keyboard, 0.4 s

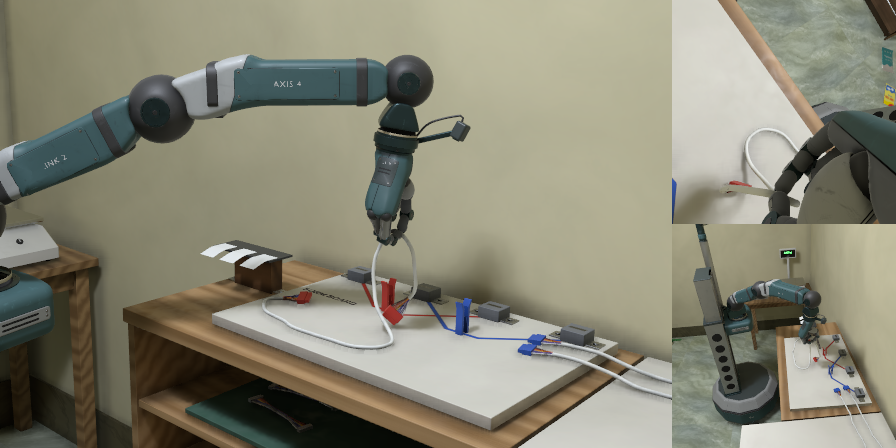R 101 327 1276, 22 84 50, -53 53 -66, 0, tips 18 36 107, 19 51 109, 7 45 62. Base. Camera 505, 0 24 97, 100 -2 0

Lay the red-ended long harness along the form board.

> a20 f20 w19 q3 j6
